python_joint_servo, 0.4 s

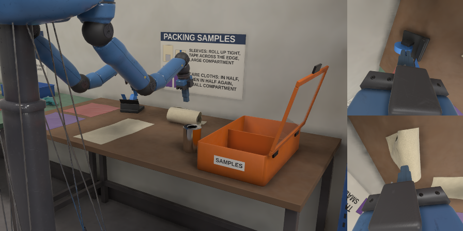R joints 0 42 70 0 -100 90, 705 -215 140, 21 -1 -98, -98 0 -21, 0. L joints -9 36 78 -16 -85 -63, 735 171 154, 51 19 -84, -78 -29 -55, 2. Torso joints 671. Base. Camera -869 -1173 560, 80 53 -27, 55 -83 0
right.servo_j([0.002, 0.738, 1.221, -0.006, -1.752, 1.571])
right.gripper.move(0.000)
left.servo_j([-0.163, 0.632, 1.363, -0.273, -1.482, -1.099])
left.gripper.move(0.002)
torso.move(0.671)
base.move(0.000, 0.000, 0.000)

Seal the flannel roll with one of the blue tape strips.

right.servo_j([0.000, 0.737, 1.225, -0.003, -1.753, 1.573])
left.servo_j([-0.159, 0.631, 1.364, -0.269, -1.481, -1.102])
left.gripper.move(0.000)
base.move(0.008, -0.078, 0.000)
